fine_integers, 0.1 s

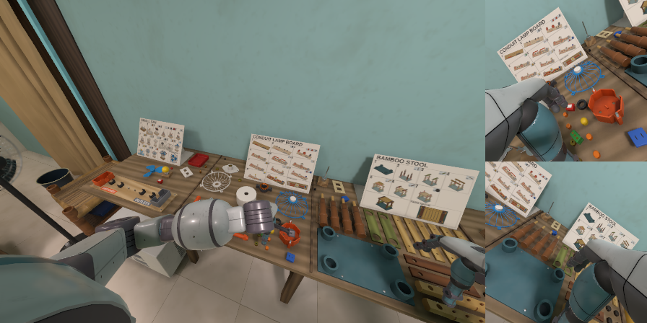R 489 -429 1021, 0 -1 -100, 100 0 0, 119, tips 21 -14 152, 30 130 154, 6 130 154. L 522 60 923, 0 -1 -100, -100 -3 0, 106, tips 21 5 153, 34 -121 155, 9 -121 154. Base. Camera 127 29 1551, 76 27 -60, 34 -94 0
48938,-42932,102057,22193,22144,-45,11900,2129,-1362,15190,2994,12963,15359,574,13031,15450,52247,5980,92336,22472,-21828,155,10602,2136,507,15308,3362,-12138,15473,917,-12132,15423,0,0,0

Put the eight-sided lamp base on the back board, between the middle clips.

48942,-42938,102047,22195,22148,-28,11900,2124,-1353,15192,2996,12954,15362,572,13022,15453,53093,3964,92336,24299,-19972,104,10588,2140,494,15377,3406,-12100,15424,916,-12066,15423,0,-5,-1
